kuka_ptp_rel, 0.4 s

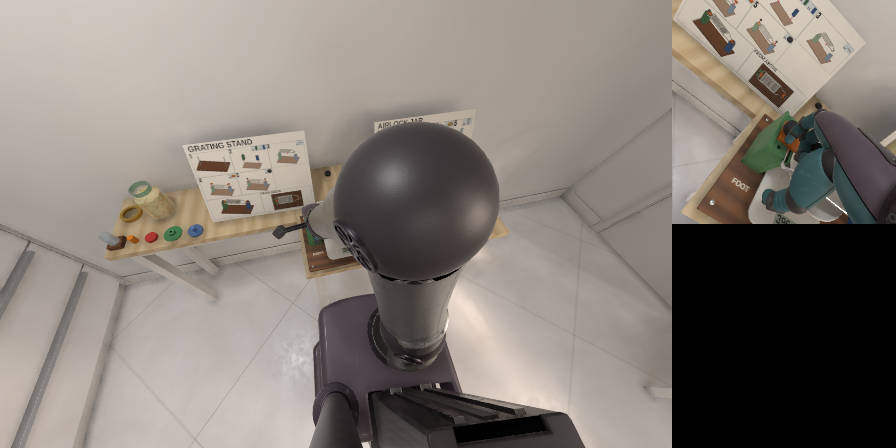R joints -68 16 -37 135 54 -5 -32, 387 184 158, 0 0 -100, 98 21 0, 45, tips 14 5 123, 13 85 124, 6 43 74, -10 40 66, -21 39 59. Torso joints 696. Base. Camera 10 147 778, 53 -5 -84, -10 -99 0

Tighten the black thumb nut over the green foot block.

PTP_REL {A1 3.33, A2 2.34, A3 1.65, A4 -3.56, A5 -0.13, A6 1.91, A7 -0.38}
GRIP(46.8)
SET_index({index_x 3.0, index_y 4.0, index_z 0.3})
